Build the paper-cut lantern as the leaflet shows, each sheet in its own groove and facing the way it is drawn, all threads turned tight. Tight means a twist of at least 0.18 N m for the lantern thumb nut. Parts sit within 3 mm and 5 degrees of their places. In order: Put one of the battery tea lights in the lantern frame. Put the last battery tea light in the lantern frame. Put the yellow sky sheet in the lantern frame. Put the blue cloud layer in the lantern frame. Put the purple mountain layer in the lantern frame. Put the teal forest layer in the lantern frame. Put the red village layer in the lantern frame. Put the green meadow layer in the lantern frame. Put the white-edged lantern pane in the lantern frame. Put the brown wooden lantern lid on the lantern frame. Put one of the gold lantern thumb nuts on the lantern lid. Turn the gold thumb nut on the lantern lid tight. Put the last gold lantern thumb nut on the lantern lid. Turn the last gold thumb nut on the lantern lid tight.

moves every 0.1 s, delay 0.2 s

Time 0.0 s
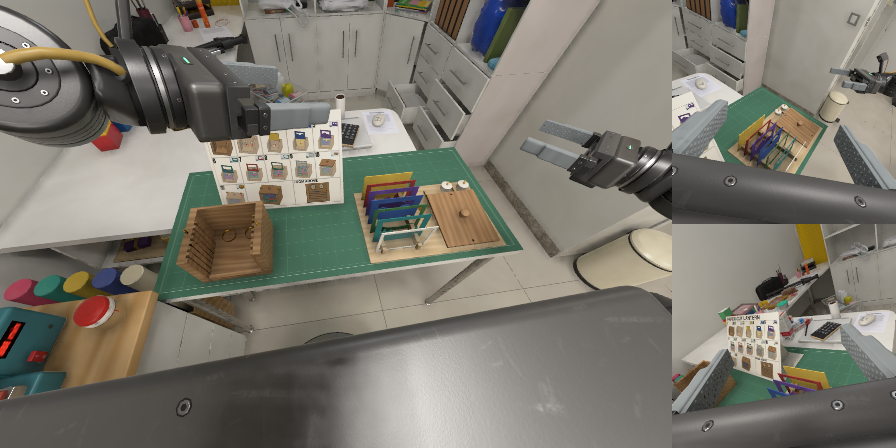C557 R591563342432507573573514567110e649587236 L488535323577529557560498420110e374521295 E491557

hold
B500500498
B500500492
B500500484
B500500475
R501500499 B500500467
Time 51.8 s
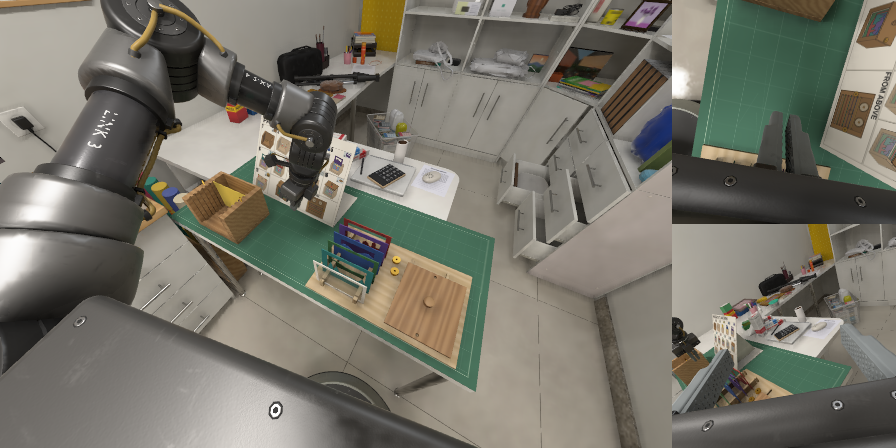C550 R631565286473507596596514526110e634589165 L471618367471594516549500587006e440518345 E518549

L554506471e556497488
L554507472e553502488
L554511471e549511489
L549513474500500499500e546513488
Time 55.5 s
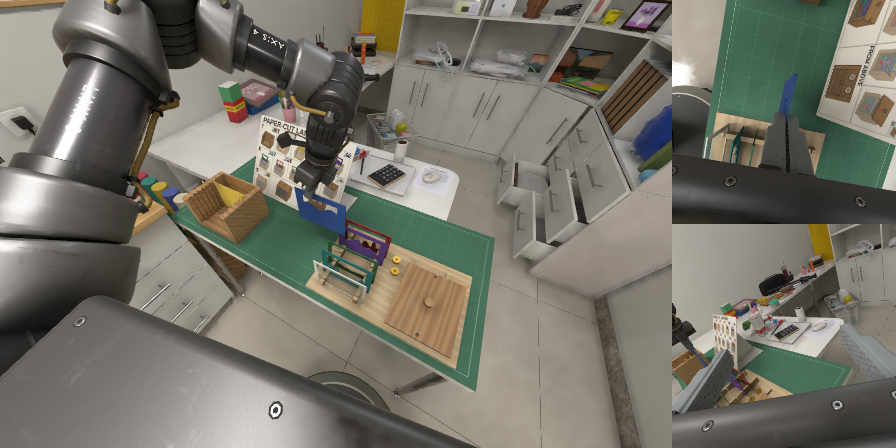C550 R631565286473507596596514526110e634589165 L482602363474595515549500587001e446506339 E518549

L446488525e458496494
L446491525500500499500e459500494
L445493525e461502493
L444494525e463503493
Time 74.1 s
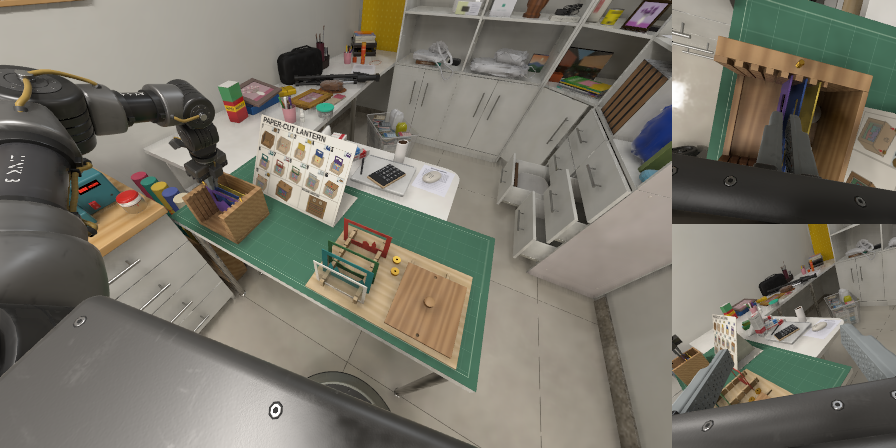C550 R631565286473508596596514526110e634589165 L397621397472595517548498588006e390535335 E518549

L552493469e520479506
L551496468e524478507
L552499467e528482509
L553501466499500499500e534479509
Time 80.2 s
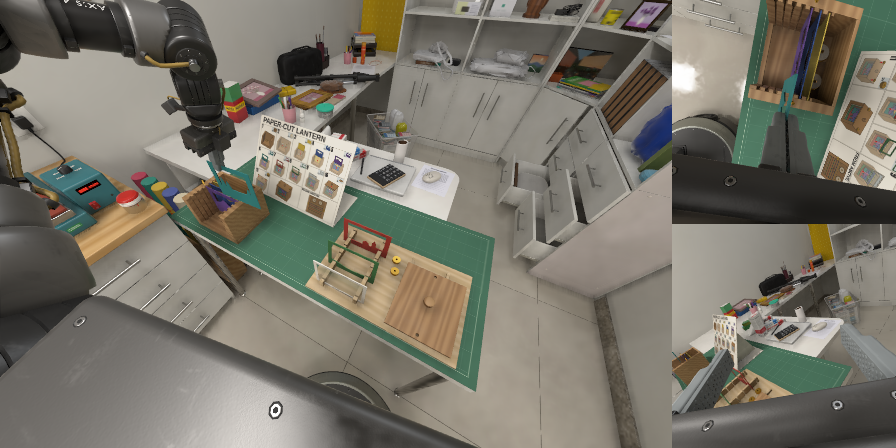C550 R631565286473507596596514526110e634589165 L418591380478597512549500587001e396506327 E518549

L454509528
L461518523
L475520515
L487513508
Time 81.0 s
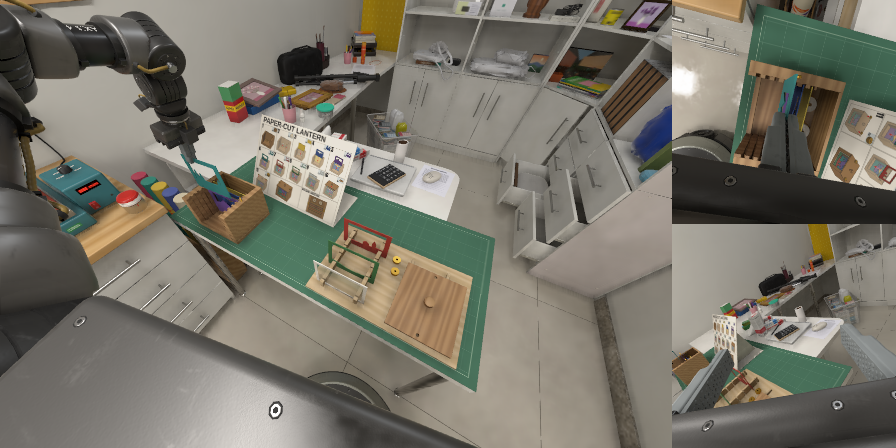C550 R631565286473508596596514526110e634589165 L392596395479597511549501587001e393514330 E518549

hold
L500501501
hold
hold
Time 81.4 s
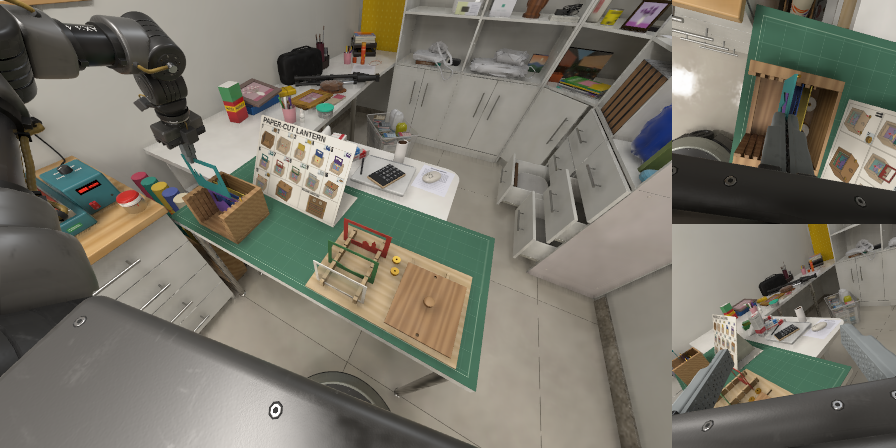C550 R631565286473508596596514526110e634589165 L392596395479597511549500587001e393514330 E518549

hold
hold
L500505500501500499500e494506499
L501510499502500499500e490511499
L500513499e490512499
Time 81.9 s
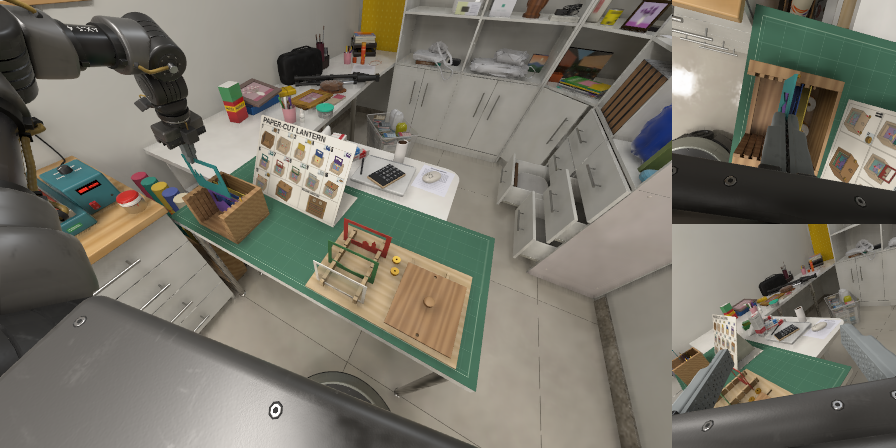C550 R631565286473507596596514526110e634589165 L392596396479597511549500587001e393514330 E518549

L499511499e494510501
L498508501e497508502
L497506502
L499506500501500502500
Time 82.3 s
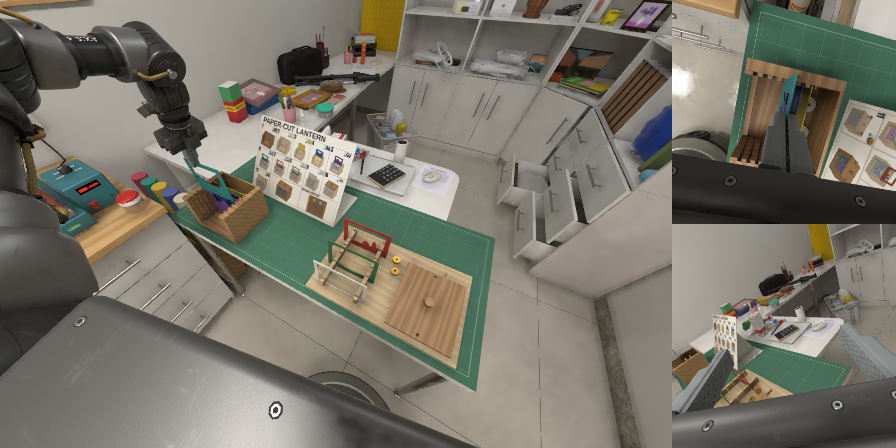C550 R631565286473507596596514526110e634589165 L392600395479597513549499587001e390518330 E518549

L502507498502500503500
L503512498503500504500
L504519498502500503500
L503531499501500502500e497521506
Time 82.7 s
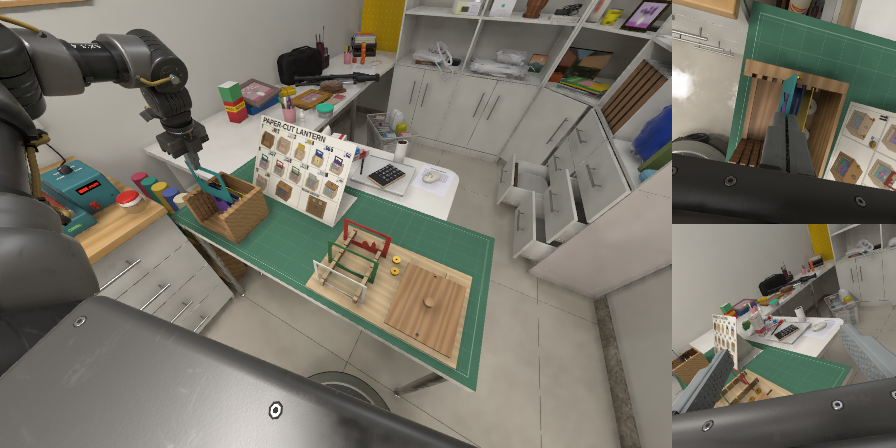C550 R631565286473507596596514526110e634589165 L392602396478596514549499587001e389520330 E518549

L502543499e496530508
L500549500e495536508
L500549500e495539507
L500539500
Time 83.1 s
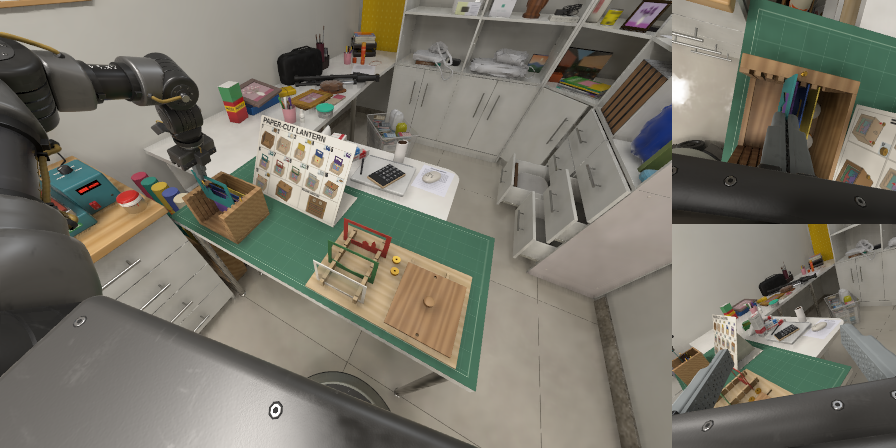C550 R631565286473507596596514526110e634589165 L393613395474595516549499587001e388526332 E518549

L500528500
L500516500
L501510499
L500505500
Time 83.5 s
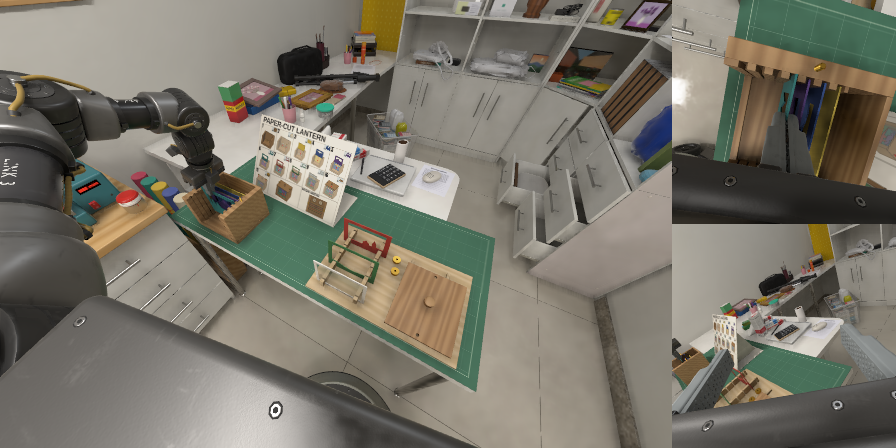C550 R631565286473508596596514526110e634589165 L393627395474595516549499587001e387538334 E518549

L500502500
hold
hold
L500501500500500500510
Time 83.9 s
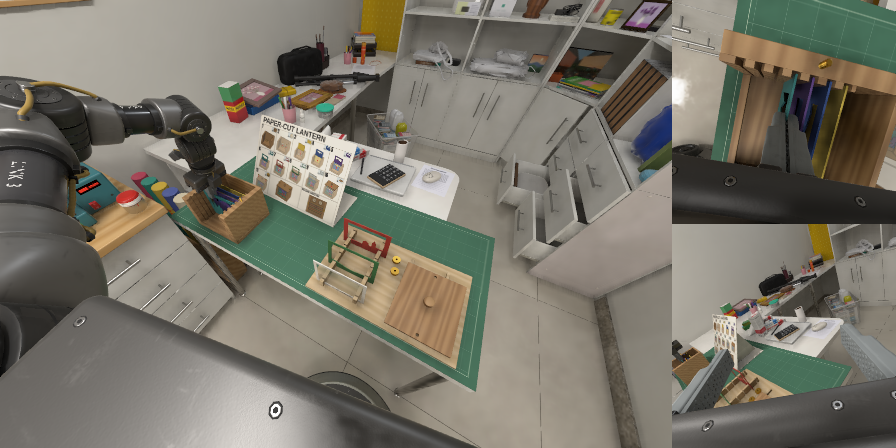C550 R631565286473507596596514526110e634589165 L393631395474595516549498587001e387539335 E518549

L500501500500500500507
hold
hold
hold
hold
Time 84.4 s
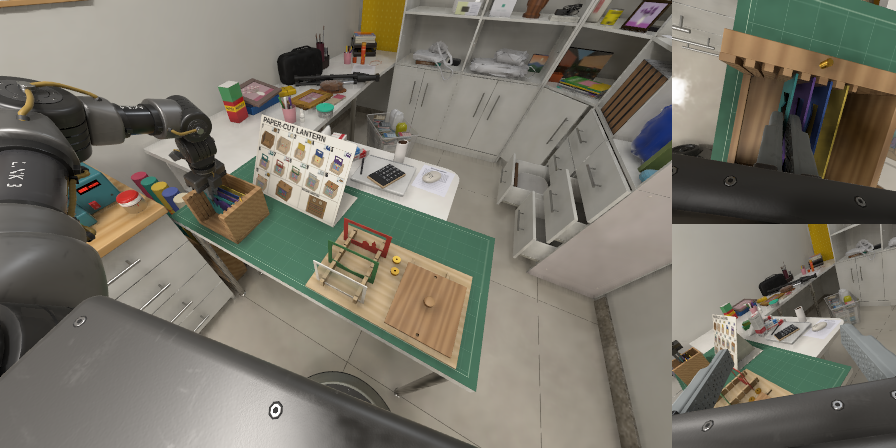C550 R631565286473507596596514526110e634589165 L393631395475595516549499587006e387539334 E518549

hold
hold
L499500499
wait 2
L500499500
hold
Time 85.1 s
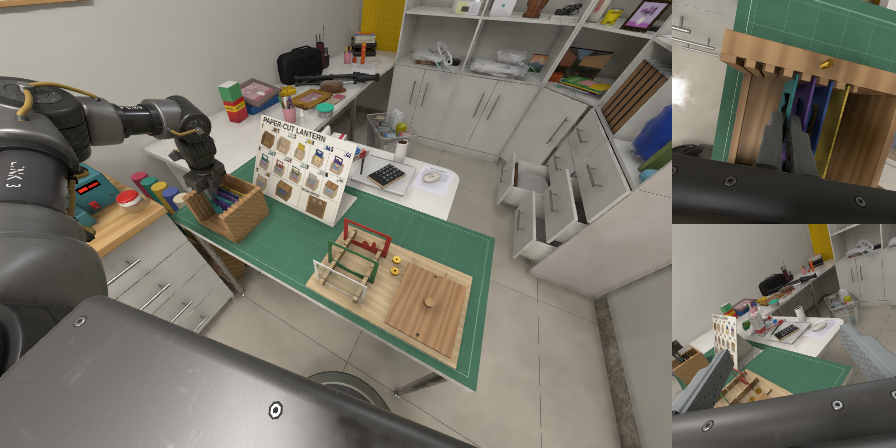C550 R631565286473507596596514526110e634589165 L393631395474595516549498587006e387539334 E518549

hold
L500481500
L503464499
L519459495
L537470489
L553481487500500501500e521484510
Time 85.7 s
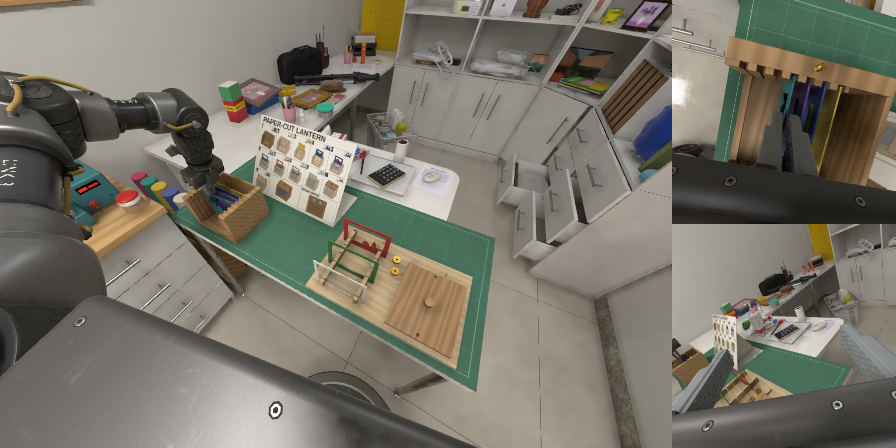C550 R631565286473508596596514526110e634589165 L393625395475595516549498587006e387536333 E518549

L559488486e528484513
L562493485e535481515
L561496484e540479514
L561498484e545480515
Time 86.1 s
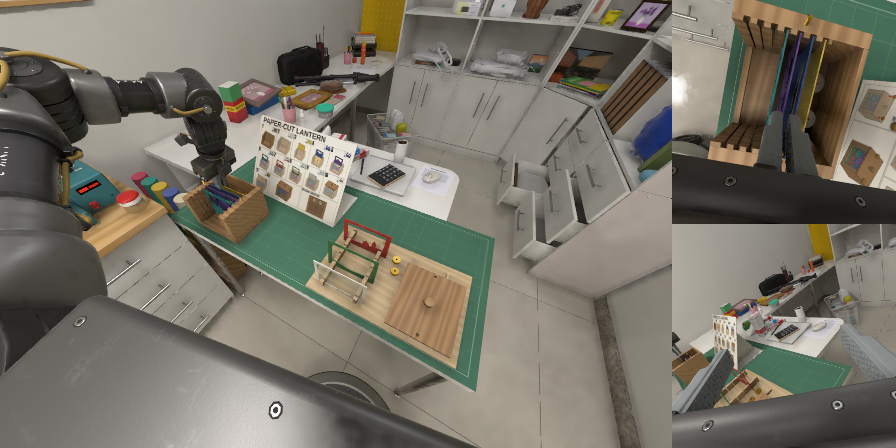C550 R631565286473507596596514526110e634589165 L410616391474595517549498587006e392530336 E518549

L561500484e546485514
L561503484499500501500e547492514
L562505484e552491512
L561505484e554493510
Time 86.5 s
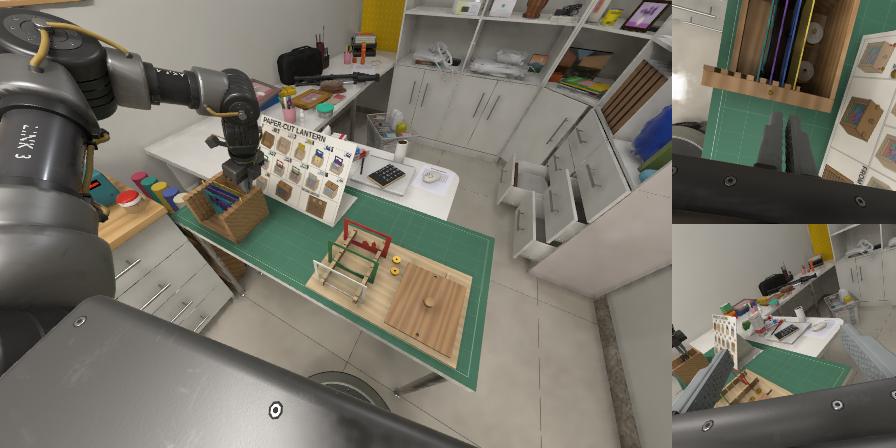C550 R631565286473507596596514526110e634589165 L433615385473595517549498587006e408523341 E518549

L560504484500500500500e554496508
L561504484e552501506
L561504485e557499503
L561505485500500500500e560496498
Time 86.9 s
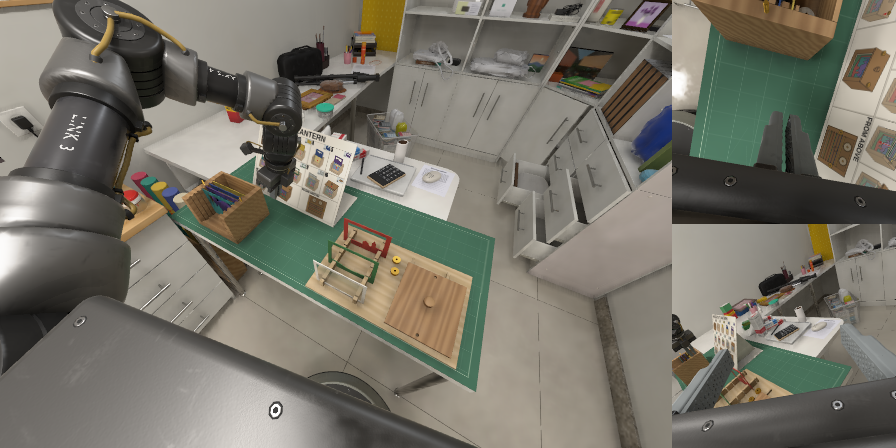C550 R631565286473508596596514526110e634589165 L455616379472595516549499587006e427520345 E518549

L561504485e559499496
L562504484e558504494
L560504484500500500500
L560506484
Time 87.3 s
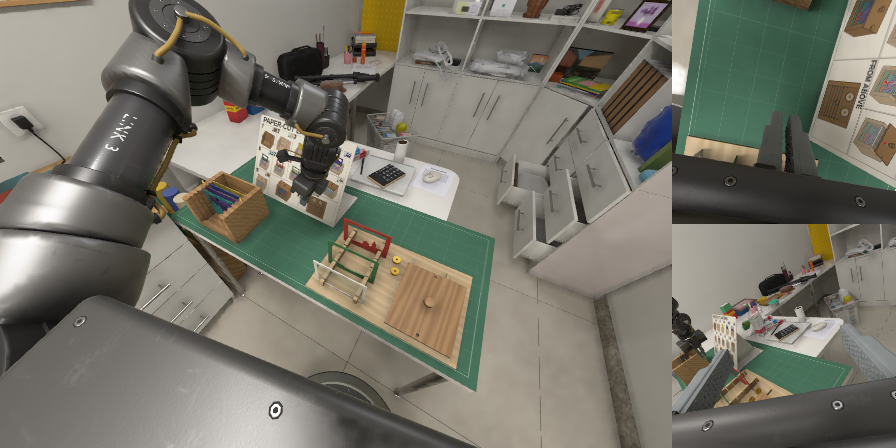C550 R631565286473508596596514526110e634589165 L479618373472595516549499587006e450520345 E518549

L560508484
L560511485500500501500
L556513486
L538510490
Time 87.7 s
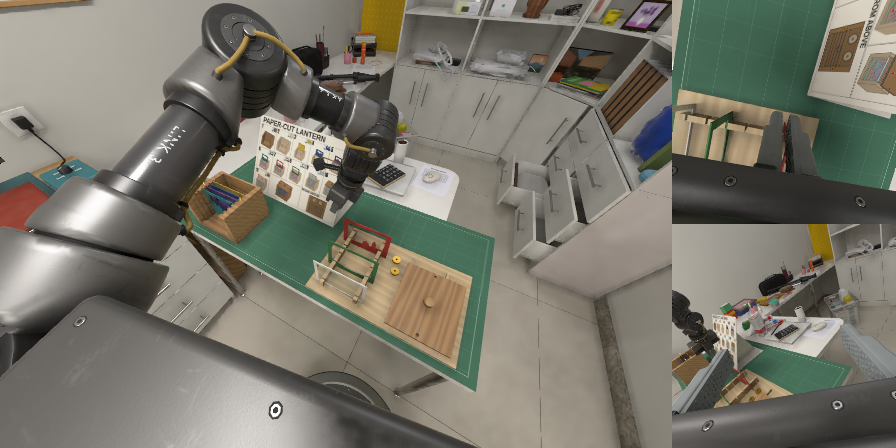C550 R631565286473508596596514526110e634589165 L498620368472595516548499587006e470524342 E518549

hold
hold
hold
hold
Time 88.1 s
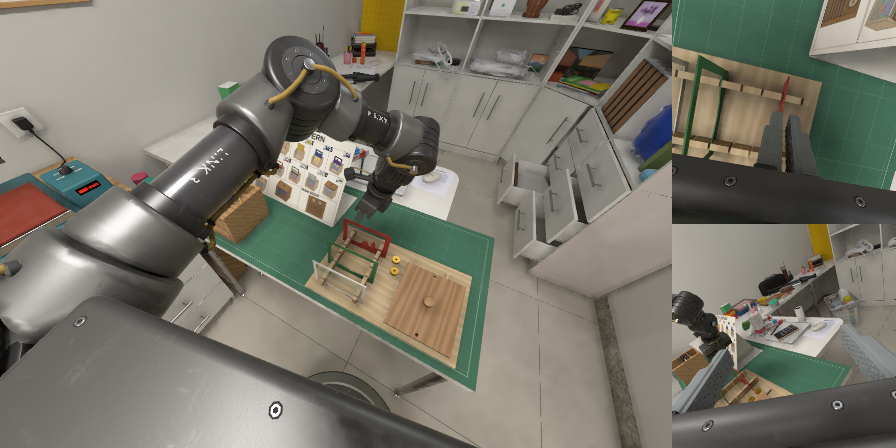C550 R631566286473507596596515526110e633589165 L516624363470594516548500587006e485530336 E518549

hold
hold
L501500500
hold
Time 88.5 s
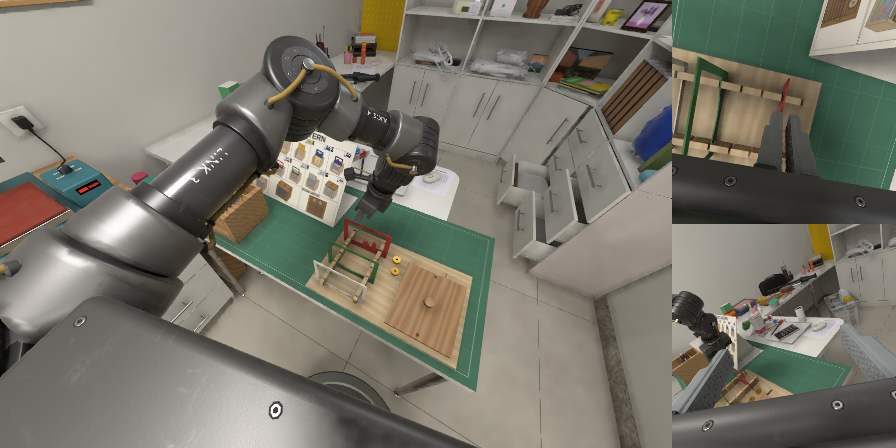C550 R631565286473507596596514526110e634589165 L516624363471594516549500587006e485530336 E518549

L500500500
hold
hold
L499510499500501500512
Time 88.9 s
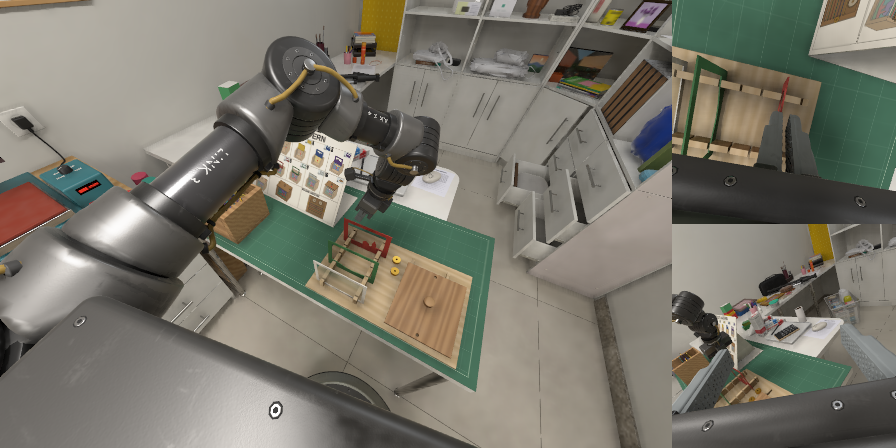C550 R631565286473507596596514526110e634589165 L517624363471594516549500587006e486530336 E518549

L498520499e501511502
L498525500e504514501
L500521502
L501512502
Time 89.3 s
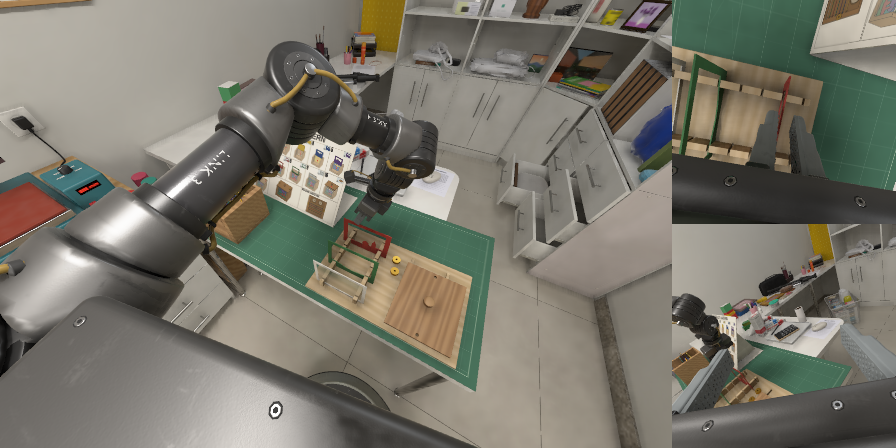C550 R631565286473507596596514526110e634589165 L516627363471594516549500587018e486532337 E518549

L501505501
hold
hold
hold
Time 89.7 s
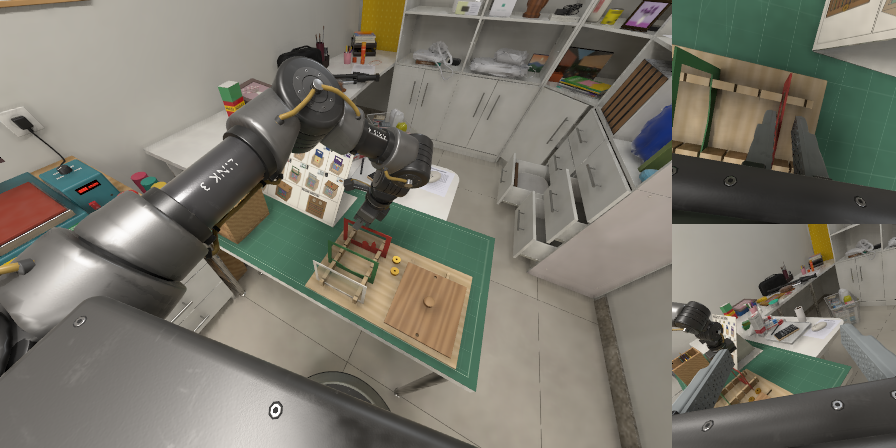C550 R631565286473508596596515526110e634589165 L516632364471594516549500587018e487535337 E518549

hold
hold
L499500500
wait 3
L500500499500500500482
hold
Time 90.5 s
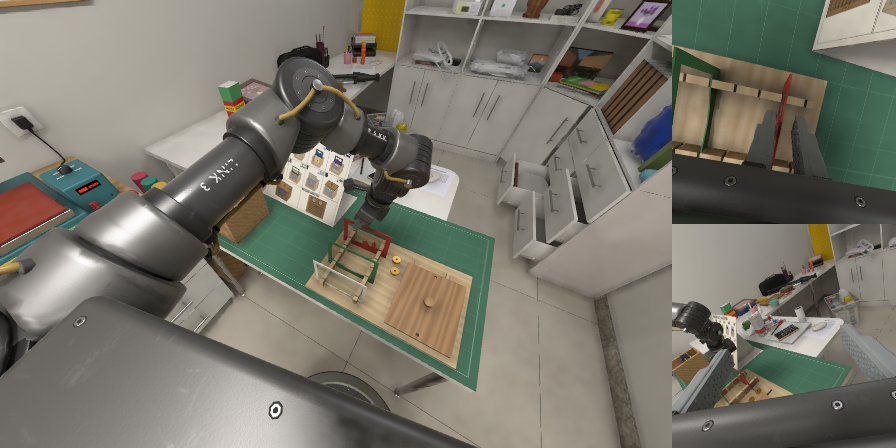C550 R631565286473507596596514526110e634589165 L516633364471594517549500587018e487535337 E518549

hold
hold
L499496501
L497477501
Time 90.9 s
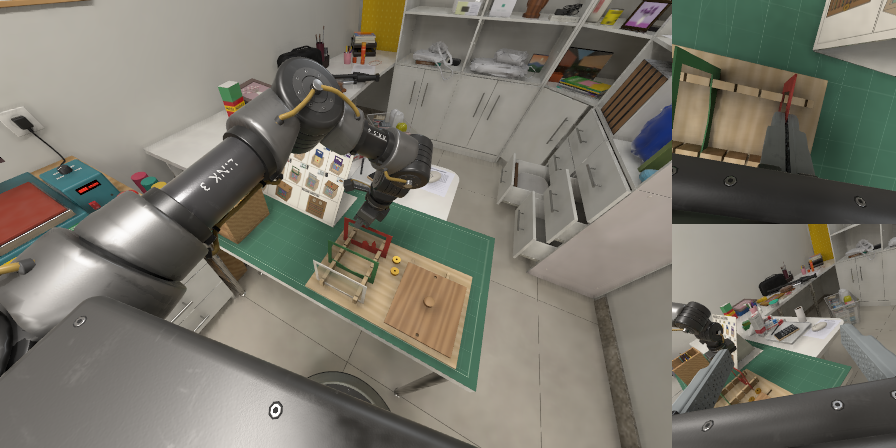C550 R631565286473507596596514526110e634589165 L516633364471594517549500587001e487535337 E518549

L494456503e490463496
L482446510e480453497
L469450516e470455500
L457460523499499499500e459465506
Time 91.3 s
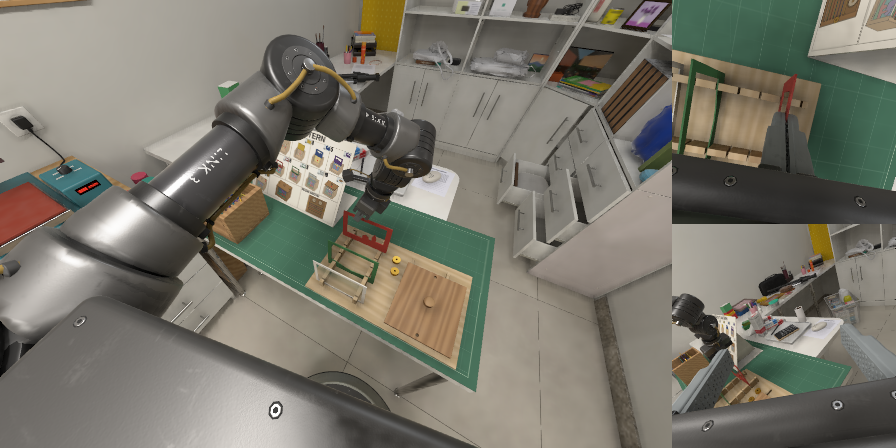C550 R631565286473508596596514526110e634589165 L515623364471594517549500587001e485530336 E518549

L453467526
L449469528
L450470526
L448472523500500499500
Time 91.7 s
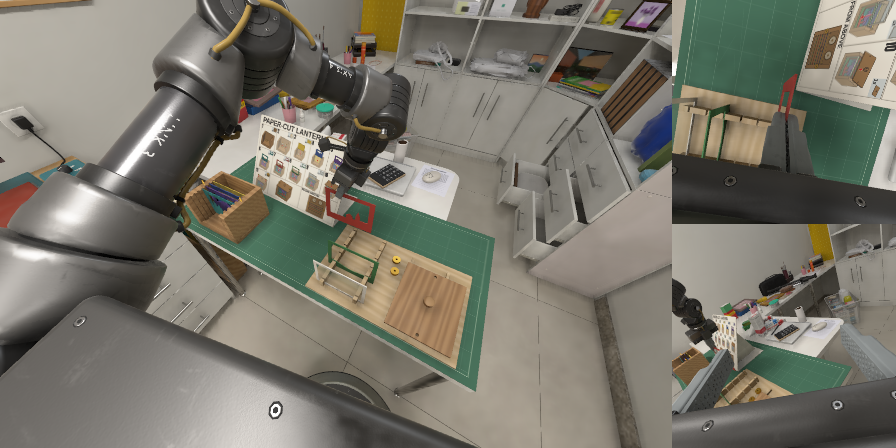C550 R631565286473507596596514526110e634589165 L502609372472595516549500587001e471515338 E518549

L445475520
L441480518e450483499
L439484515e452485497
L438488510499500500500e447491497
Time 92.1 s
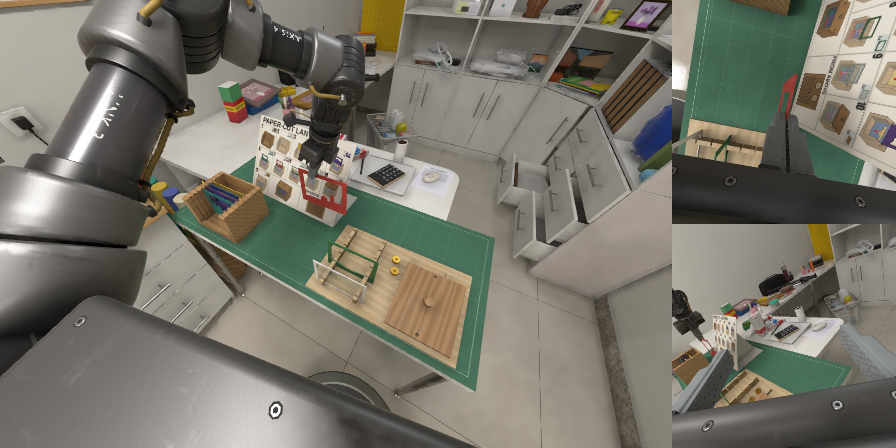C550 R631565286473507596596515526110e634589165 L482598380473595516549499587001e453508339 E518549

L437491507
L436494505499500499500
L436495505
L436495504
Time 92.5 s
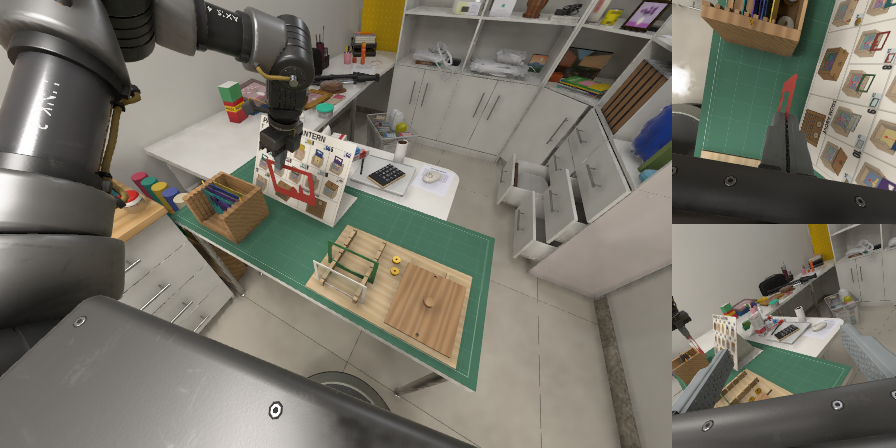C550 R631565286473507596596514526110e634589165 L457593385473595515549500587001e434504338 E518549

L437495503
L437495503500499500500e456500485
L436494504500499499500e458500483
L436495504e460503483
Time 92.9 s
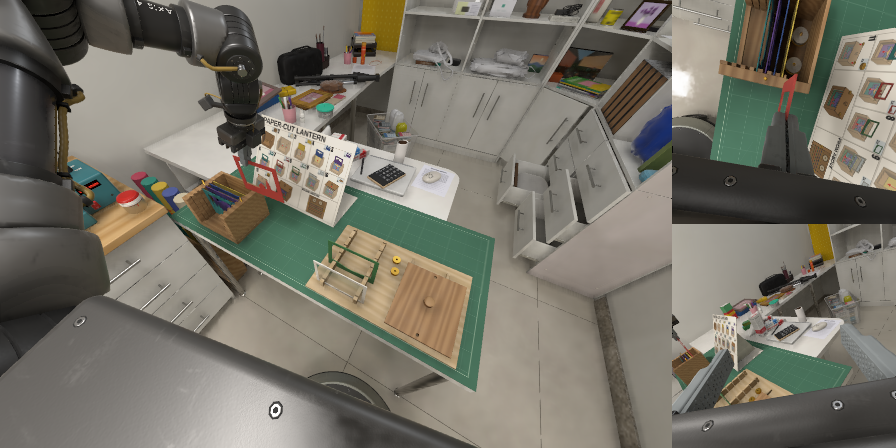C550 R631565286473507596596514526110e634589165 L436592386475596515549500587001e415504334 E518549

L436495504e460509485
L437498505499500500500e462515488
L439503507e467518491
L449514510e477521497
